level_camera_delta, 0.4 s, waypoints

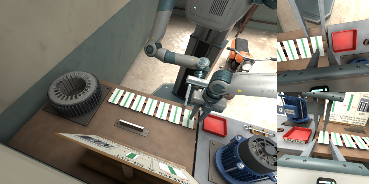R 308 637 424, -31 43 -85, -94 0 35, 60. L 300 613 340, 0 100 0, 94 0 -34, 32. Base. Camera 670, 2 77 63, 100 -2 0

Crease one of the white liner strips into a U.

R497499500499500500500 L501503512499500498500 B500500500
